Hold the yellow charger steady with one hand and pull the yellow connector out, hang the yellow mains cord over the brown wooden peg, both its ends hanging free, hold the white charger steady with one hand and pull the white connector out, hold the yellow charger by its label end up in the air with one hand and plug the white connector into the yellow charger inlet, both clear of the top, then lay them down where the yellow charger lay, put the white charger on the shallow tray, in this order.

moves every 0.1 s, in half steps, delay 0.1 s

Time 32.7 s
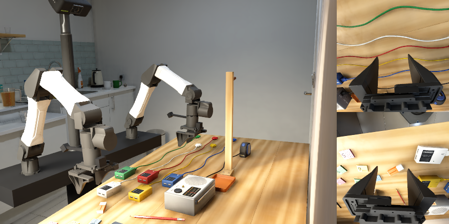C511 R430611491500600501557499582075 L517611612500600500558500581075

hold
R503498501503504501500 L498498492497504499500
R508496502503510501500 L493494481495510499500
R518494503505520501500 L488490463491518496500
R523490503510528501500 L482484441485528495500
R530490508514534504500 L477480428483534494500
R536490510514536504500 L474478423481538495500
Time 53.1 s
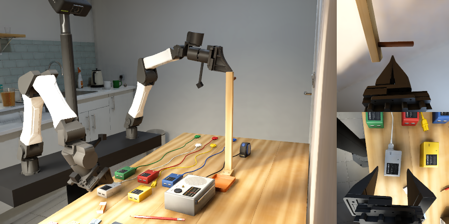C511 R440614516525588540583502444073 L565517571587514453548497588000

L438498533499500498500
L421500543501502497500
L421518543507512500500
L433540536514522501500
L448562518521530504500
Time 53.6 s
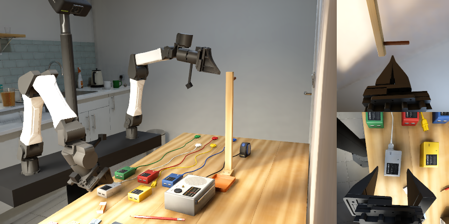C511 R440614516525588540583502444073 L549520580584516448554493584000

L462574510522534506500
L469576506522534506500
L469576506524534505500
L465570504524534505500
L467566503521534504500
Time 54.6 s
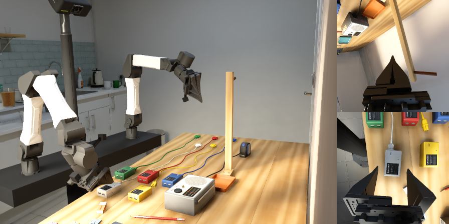C511 R440614516525588540583502444073 L534555582543548423590476536000

L474584508523536508500
L478582506523534508500
L484578500522534506500
L487580498522534506500
L488582495522536506510
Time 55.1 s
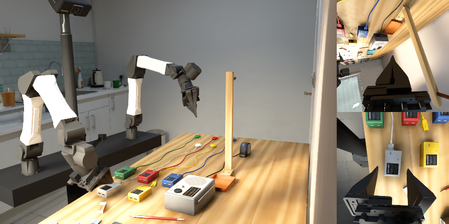C511 R440614516525588540583502444073 L530572583521562424597477508000

L489582493522536506507
L492580493521536504511
L495582496524536505500
L495586499524536505507
L496586498524536505500
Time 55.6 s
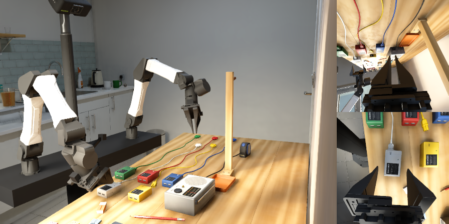C511 R440614516525588540583502444073 L528591582497576435595482476018

L495584499522534506506
L495582499522534506500
L495578499522530506500
L496562500518524503500
L497544499514518504500
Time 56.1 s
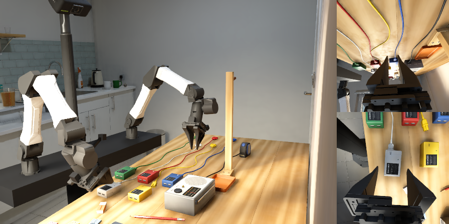C511 R440614516525588540583502444073 L527610581479585452586493449024

L500526500
L502512499503504501503
hold
hold
hold
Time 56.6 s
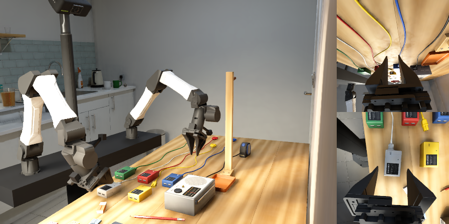C511 R440614516525588540583502444073 L527614581475586456583495444027

hold
L501520506
L504538511503498501497
L504556514
L505562516
L505558516501498502500
L503548510
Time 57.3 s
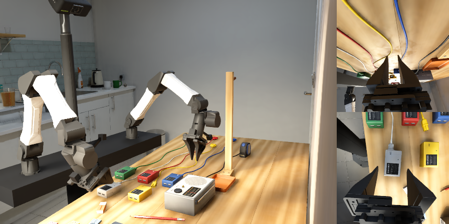C511 R440614516525588540583502444073 L528623583475587457583496445024

L501540506
L498532504
L498534504
L499534505502500499476
hold
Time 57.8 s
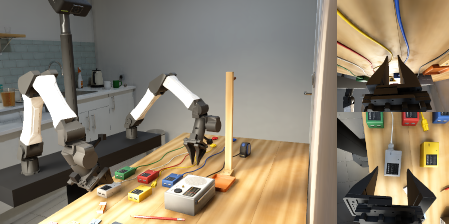C511 R440614516525588540583502444073 L528626584475586456584496446024

hold
hold
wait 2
L497510506504498502500
L497488506501496502500
L494474506501494502500
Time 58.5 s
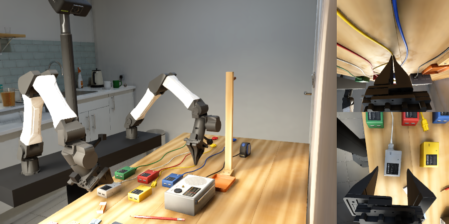C511 R440614516525588540583502444073 L528626584476586455585496447002

L498460504497492499500
L504446500491488496500
L509434499487486494500
L511424498485482495500
L509418499484478496500
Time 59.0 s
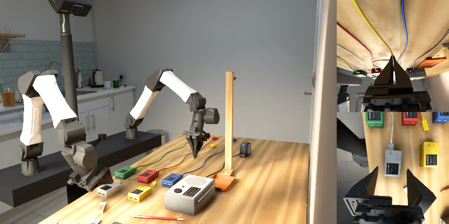C511 R440614516525588540583502444073 L529614584483584448589491456002

L507416500482474497500
L508416502481472495500
L509416504478468494500
L507418505476466495500
L506418503475466493500
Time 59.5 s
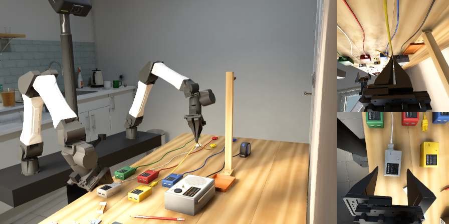C511 R440614516525588540583502444073 L531595585500575434596483480002

L506416503475466493500
L509416504475464493500
L512418505475464493500
L513420502475466493500
L511418503475466493500
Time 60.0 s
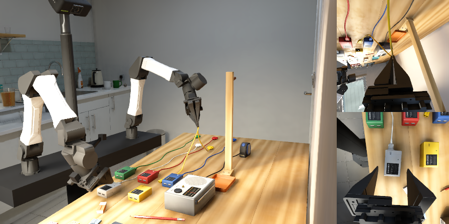C511 R440614516525588540583502444073 L533576586524561424597477512002

L512416505475466493500
L513412511477464492500
L516408512476466491500
L516404512474466492500
L519406512474466492500
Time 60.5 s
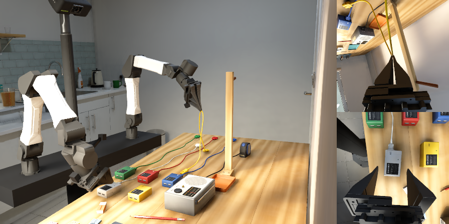C511 R440614516525588540583502444073 L536557588548544424588477542002

L522406515474466492500
L526402522474466492500
L528400525474466492500
L533404525475466493500
L539412528478466494500
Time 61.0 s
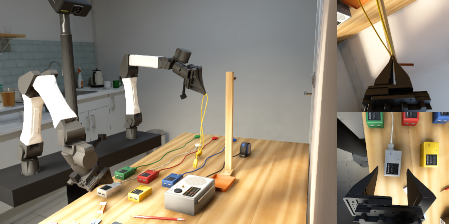C511 R440614516525588540583502444073 L542538593569530434571485568002

L548418528480470493500
L556424525480472493500
L558432520483476494500
L554440513485478495500
L550448506488482495500
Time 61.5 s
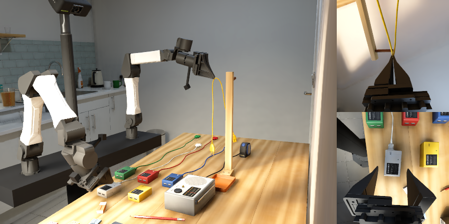C511 R440614516525588540583502444073 L554522598583519447554493584001

L547456501489486497500
L543464498491488496500
L539472496494492497500
L535482489
L531488482496498498500
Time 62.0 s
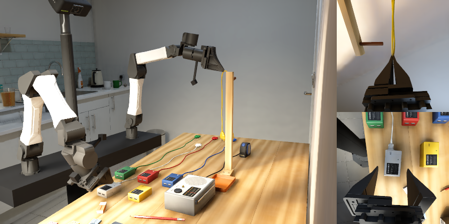C511 R440614516525588540583502444073 L564516596587515453548497588001

L523492487
hold
hold
hold
hold
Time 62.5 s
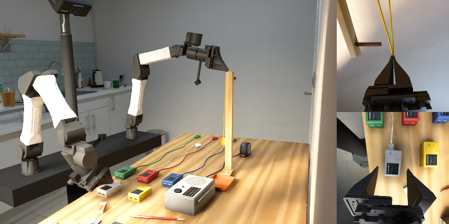C511 R440614516525588540583502444073 L566516595587515453548497588001

hold
hold
hold
hold
hold
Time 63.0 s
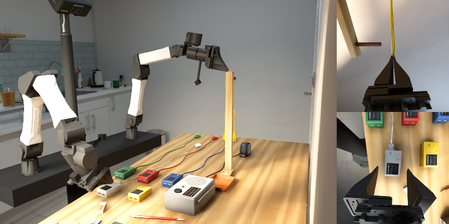C511 R440614516525588540583502444073 L566516595587515453548497588001

hold
hold
hold
hold
hold
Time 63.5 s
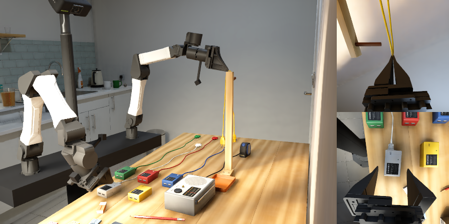C511 R440614516525588540583502444073 L566516595587515453548497588001

hold
hold
hold
hold
hold
